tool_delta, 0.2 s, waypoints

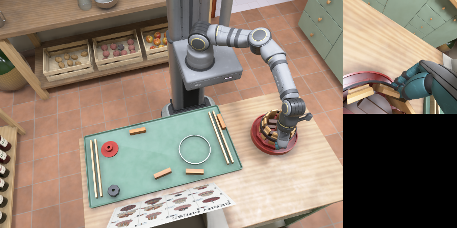R 392 1040 481, 7 93 35, -21 36 -91, 0, tips 12 34 105, 20 44 106, 5 46 105. Base. Camera 1128, -5 85 52, 100 5 0

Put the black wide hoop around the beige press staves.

R500509525501500500500t503516494i497490496m500494498 B500500500
